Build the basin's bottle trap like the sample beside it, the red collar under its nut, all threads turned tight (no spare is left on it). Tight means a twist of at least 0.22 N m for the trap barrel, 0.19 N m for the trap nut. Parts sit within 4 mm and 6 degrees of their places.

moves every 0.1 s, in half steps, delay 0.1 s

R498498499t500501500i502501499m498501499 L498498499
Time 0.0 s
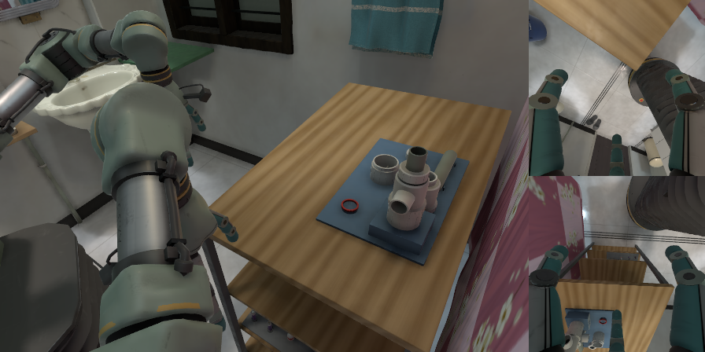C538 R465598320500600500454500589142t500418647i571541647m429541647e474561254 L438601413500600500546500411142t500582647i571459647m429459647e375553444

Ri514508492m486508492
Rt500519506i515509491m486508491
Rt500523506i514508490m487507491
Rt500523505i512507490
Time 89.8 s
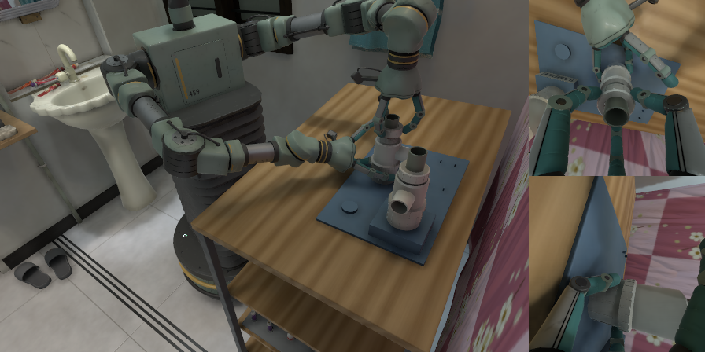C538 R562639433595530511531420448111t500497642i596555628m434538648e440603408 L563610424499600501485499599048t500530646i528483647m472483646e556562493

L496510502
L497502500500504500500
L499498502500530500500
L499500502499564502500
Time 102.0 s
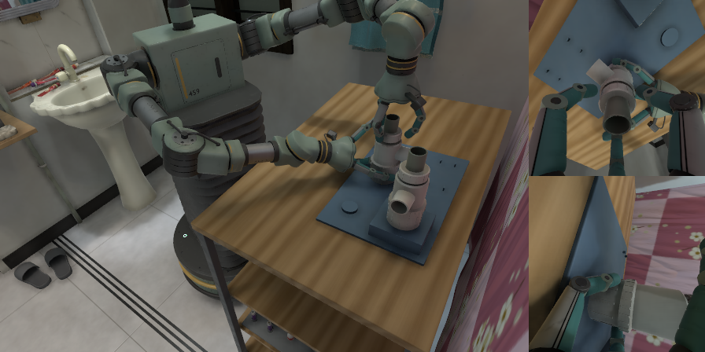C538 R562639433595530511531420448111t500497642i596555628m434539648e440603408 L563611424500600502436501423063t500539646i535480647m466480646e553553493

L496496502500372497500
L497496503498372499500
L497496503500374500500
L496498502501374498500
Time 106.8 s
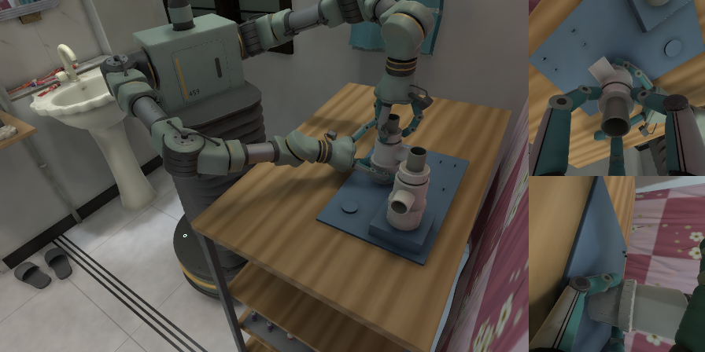C538 R562639433595530511531420448111t500497642i596555628m434539648e440603408 L563612424500600501420500440048t500531646i528484646m472483646e553552494

L499496502502624501500
L499496502500612500500
L496496502500594500500
L496496502500560500500
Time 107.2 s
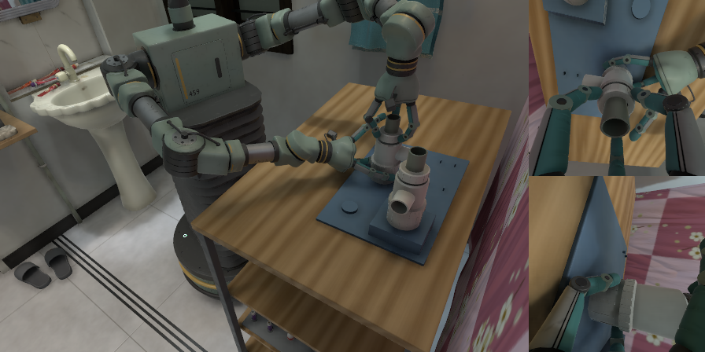C538 R562639433595530511531420448111t500497642i596555628m434539648e440603408 L563612424499600501401499513048t500531646i528484646m472483646e553552493

L496496502500528500500
hold
hold
hold
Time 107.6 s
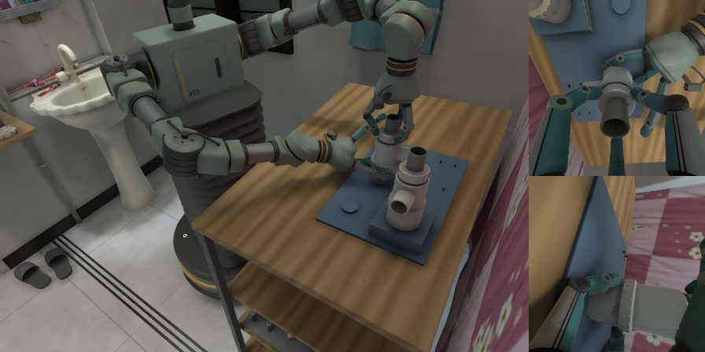C538 R562639433595530511531420448111t500497642i596555628m434539648e440603408 L563612424499600501402499520048t500531646i528484646m472483646e553551493

L496496502500498500500t500488496i483510494m517509494
L496496502500494500500t500501500i499500500m501500500
L496496502500492500500t500501500i501499500m499499500
L497496503501488498500t500502500i502499500m498499500
L499496502501464498500t500503500i502498500m497499500
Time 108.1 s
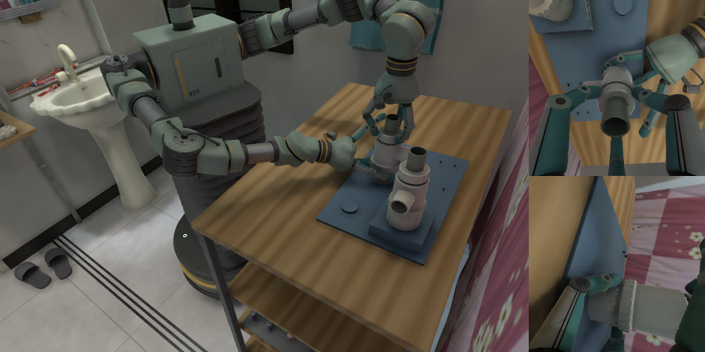C538 R562639433595530511531420448111t500497642i596555628m434539648e440603408 L563612424499600501401499515053t500533646i530483647m470482647e553551493

L497496500501436498500t500506500i505497500m495498500
L497498500500406497500t500506500m496498500
L496498502500388497500i503498500
L497498503500378497500
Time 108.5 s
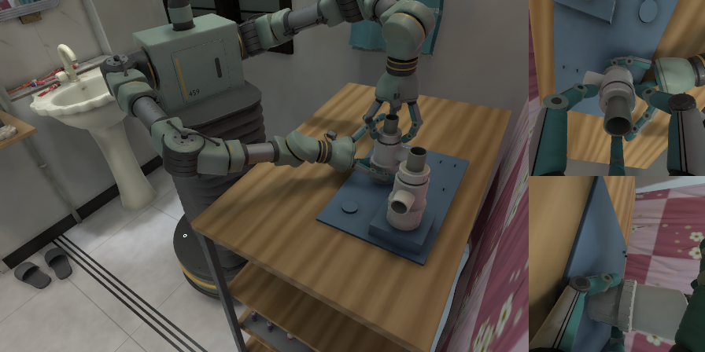C538 R562639433595530511531420448111t500497642i596555628m434538648e440603408 L563612424500600501407500464063t500540646i535480647m466480647e553552493

L496498502501374498500
L496498502500374500500
L496496502500374497500e504518493
L497496503500374497500
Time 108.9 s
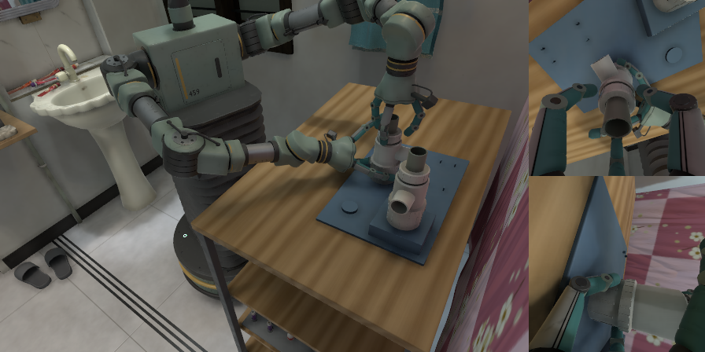C538 R562639433595530511531420448111t500497642i596555628m434538648e440603408 L563612424500600501471501404064t500540646i535480647m465480647e553553493

L496496502500374497500
L496498502501374498500
L496496502501374498500
L497496500501374498500
